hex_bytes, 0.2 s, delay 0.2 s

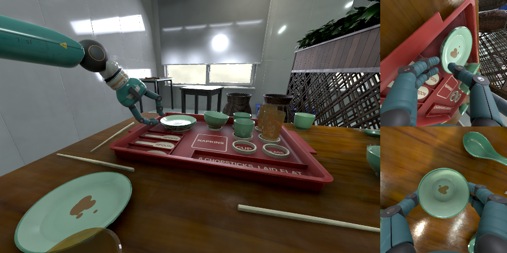R 576 155 344, -4 97 24, 98 -1 18, 81, tips 0 -50 145, 12 48 146, -12 47 147. L -115 142 481, 52 76 39, 61 -65 46, 16, tips 0 17 145, 12 -16 146, -12 -17 146. Base. Head 0 21. Camera 956, 0 35 94, 100 0 0

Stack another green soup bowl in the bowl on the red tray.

81F80D79A8008008007968007A282480085A81980085A8197679778BF96972BAE5DE5800800800800800800800800800800800800800800
